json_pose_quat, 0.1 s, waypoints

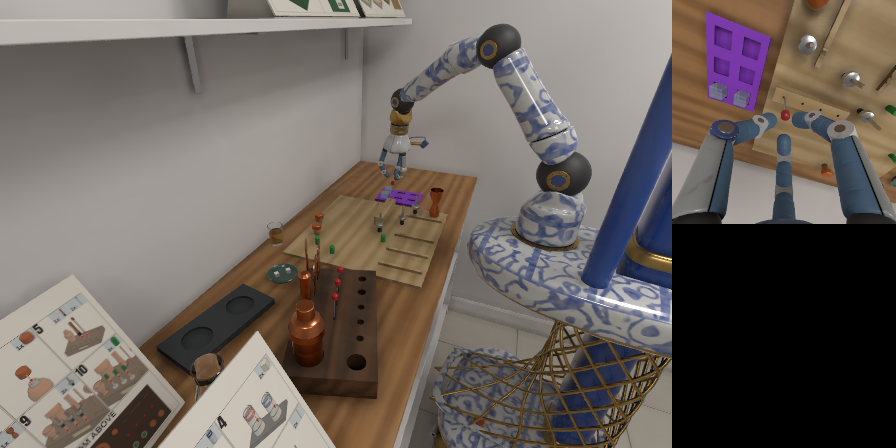R 555 -112 146, 7 -3 -100, 0 100 -3, 22, tips 0 -18 146, 17 10 146, -17 10 146. Base. Camera 44 969 616, 50 -71 -49, -82 -57 -1
{"arm": {"position": [0.555, -0.112, 0.146], "rotation": [0.033, 0.001, 0.999, -0.016], "gripper": 0.022, "thumb": [0.000, -0.018, 0.146], "index": [0.017, 0.010, 0.146], "middle": [-0.017, 0.010, 0.146]}, "base": [0.000, 0.000, 0.000]}

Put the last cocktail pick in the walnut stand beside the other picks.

{"arm": {"position": [0.555, -0.112, 0.123]}}
